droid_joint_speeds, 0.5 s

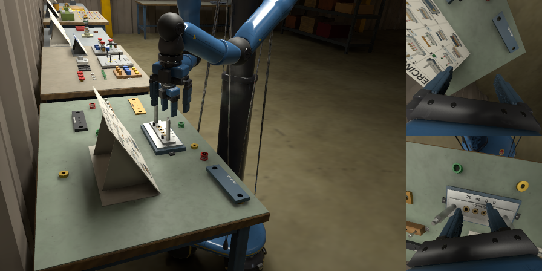R joints -7 -22 126 -2 -114 31, 261 -201 132, -16 -5 -99, 41 91 -11, 54. L joints -21 49 67 0 -115 21, 639 -3 326, 0 0 -100, 0 100 0, 94. Torso joints 845. Base. Camera 1475 423 691, -84 -32 -44, -38 93 5

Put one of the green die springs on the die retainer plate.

[-0.33, -0.22, 0.04, -0.07, 0.01, -0.35, 0.42, 0.00, 0.00, 0.00, 0.00, 0.00, 0.00, 0.00, 0.000, 0.000, 0.000, 0.000]
